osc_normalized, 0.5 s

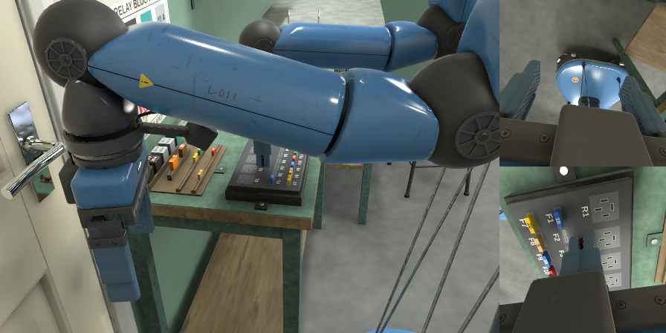R 389 -201 883, 0 0 -100, 97 -26 0, 4. L 558 172 988, 0 0 -100, 0 -100 0, 94. Base. Camera 438 538 1303, -2 -86 -51, -100 5 -4

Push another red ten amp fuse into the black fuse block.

[-0.104, 0.053, -0.044, 0.000, 0.000, 0.000, 1.00, 0.000, 0.000, 0.000, 0.000, 0.000, 0.000, -1.00, 0.000, 0.000, 0.000]
